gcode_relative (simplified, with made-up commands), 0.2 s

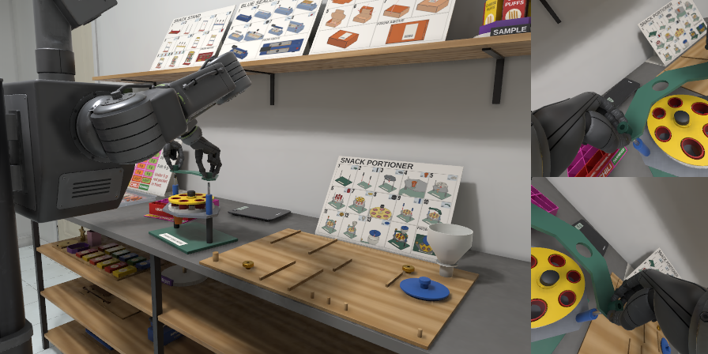R 523 103 233, -2 -14 -99, 99 -16 1, 12, tips 13 26 104, 20 50 105, 5 51 105, -9 36 47, -18 35 43. L 556 312 234, -2 -21 -98, -99 15 -1, 12, tips 13 -26 104, 20 -52 105, 5 -50 105, -8 -36 47, -18 -35 43. Base. Camera -277 -782 420, 76 63 -16, 64 -77 1

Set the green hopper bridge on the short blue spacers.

T1 G91 G1 X-0.5 Y-0.4 Z-2.3 A-0.3 B-1.9 C0.0 S0.2
T2 G91 G1 X-1.3 Y-0.1 Z-0.7 A0.1 B-1.9 C-0.2 S0.0
